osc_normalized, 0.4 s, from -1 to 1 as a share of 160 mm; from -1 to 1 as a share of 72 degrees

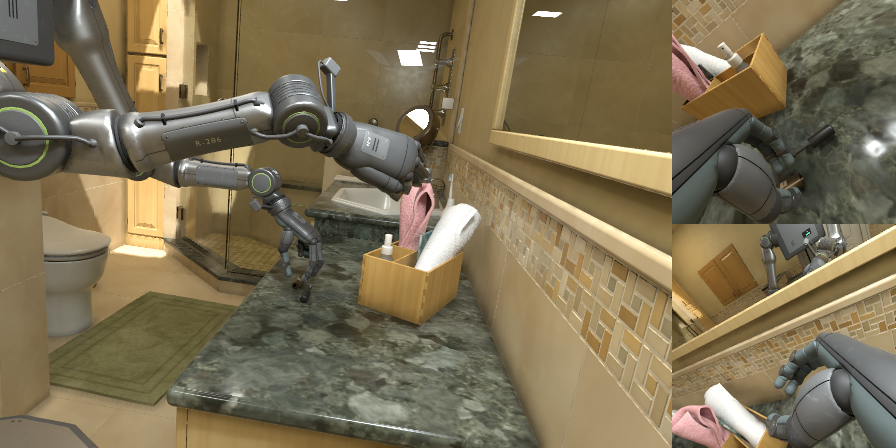R 833 88 361, 12 89 -45, 99 -15 -4, 33, tips 18 30 148, 28 81 149, 8 81 149, -12 48 79, -26 47 71. L 622 400 41, -3 -1 -100, -100 5 3, 28, tips 18 -33 148, 28 -79 150, 7 -79 149, -12 -48 78, -26 -47 71. Camera 831 -727 453, -11 97 -23, 99 13 10

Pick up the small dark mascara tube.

[0.030, -0.004, 0.060, -0.001, -0.012, -0.011, 0.42, 0.000, 0.000, 0.000, 0.000, 0.000, 0.000, 0.000, 0.000, 0.000, 0.000, 0.000, 0.000, 0.000, 0.000, 0.000, -0.002, 0.004, -0.013, 0.000, 0.000, 0.000, 0.51, 0.000, 0.000, 0.000, 0.000, 0.000, 0.000, 0.000, 0.000, 0.000, 0.000, 0.000, 0.000, 0.000, 0.000, 0.000]
